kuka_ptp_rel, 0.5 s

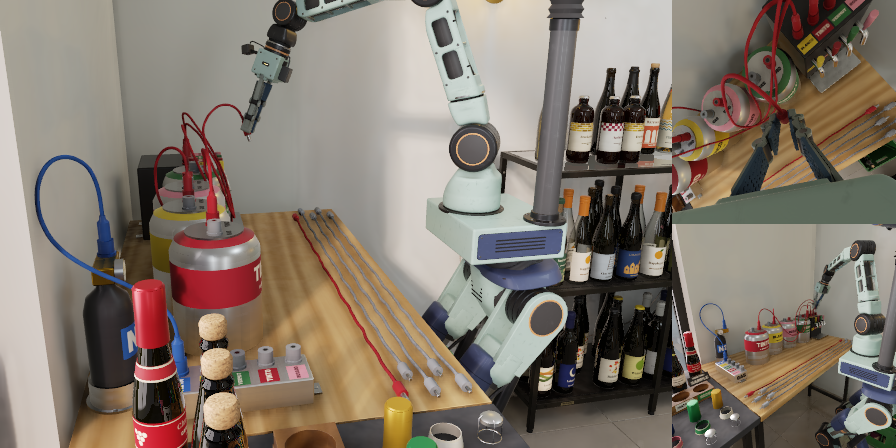R joints 31 13 -6 92 16 57 -18, 509 -281 323, 38 -3 -93, -41 -90 -14, 16. Torso joints 325. Base. Camera 671 1325 551, -22 -93 -29, -97 23 0

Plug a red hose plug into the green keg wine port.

PTP_REL {A1 0.48, A2 6.67, A3 3.82, A4 -2.90, A5 5.23, A6 -17.83, A7 -12.43}
GRIP(0.0)
